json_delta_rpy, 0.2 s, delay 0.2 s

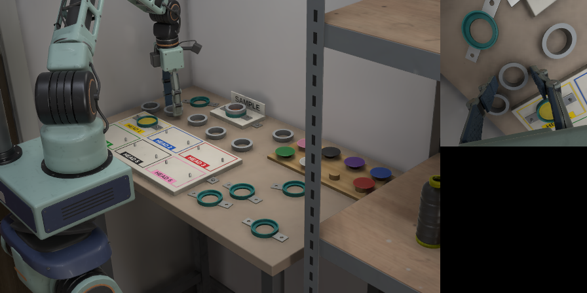R 517 348 30, 0 0 -100, -31 -95 0, 68. Base. Camera -537 -1224 876, 54 70 -47, 77 -63 -5

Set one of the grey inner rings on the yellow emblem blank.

{"arm": {"grip": 0.37}}
